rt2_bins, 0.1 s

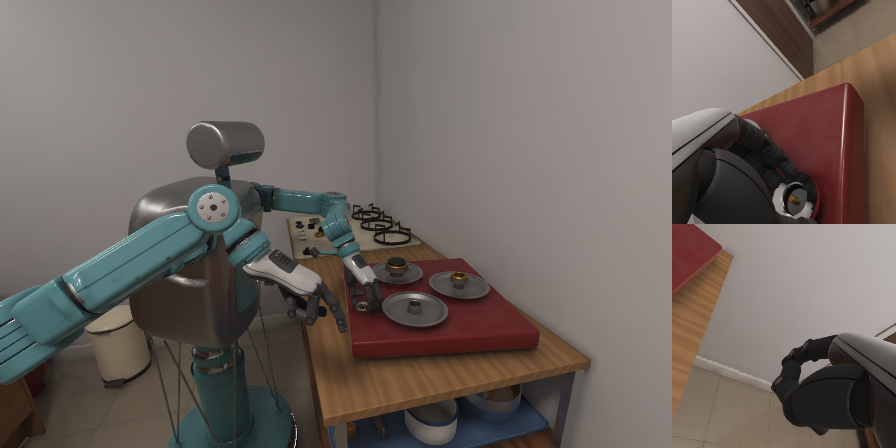R 403 -440 233, 0 0 -100, 99 -17 0, 0, tips 32 78 95, 29 110 121, 5 40 64. L 499 -116 77, 0 0 -100, -72 70 0, 39, tips 15 -19 125, 22 -73 126, 4 -72 125. Base. Camera 500 -856 529, -8 95 -29, 100 7 -5

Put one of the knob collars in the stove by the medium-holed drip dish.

0 128 128 128 128 128 128 255 128 128 128 128 128 128 128 128 128 128 128 127 128 128 128 191 128 132 129 128 124 129 128 127 128 128 128 128
